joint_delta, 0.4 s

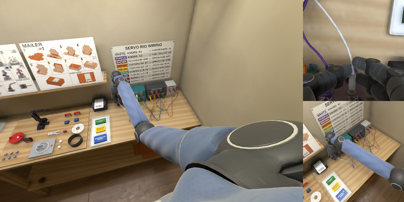R joints 39 -1 10 61 -6 -98 -72, 985 -271 101, 4 10 -99, 33 94 11, 1, tips 0 -14 176, 15 7 177, -15 13 178. Torso joints 926. Base. Head -34 45. Camera 126 -50 944, 59 -39 -71, -55 -83 0

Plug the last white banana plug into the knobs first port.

R508502500487500505500499t500527486i500481491m500477490 B500500500 E501500
